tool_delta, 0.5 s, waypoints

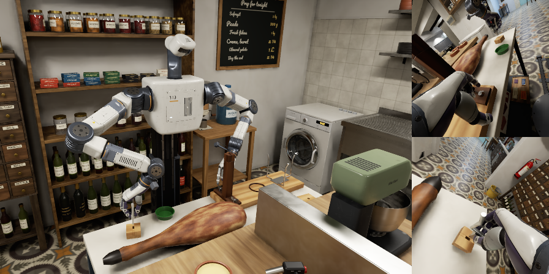R -286 738 1052, 0 100 0, -96 0 -27, 8, tips 17 37 125, 23 60 124, 3 60 125, -12 70 122, -28 72 109. L 102 758 1404, -17 97 -19, 33 24 91, 49, tips 15 -3 124, 15 -91 126, 7 -43 74, -10 -40 66, -21 -39 59. Base. Camera 841, 1 34 94, 100 -3 0

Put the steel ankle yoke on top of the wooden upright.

R500500500500500500492t503529487i498486494m501489495r500500500l500500500 L476516518501501482500t500500500i500500500m500501499r500500500l500500500 B500500500
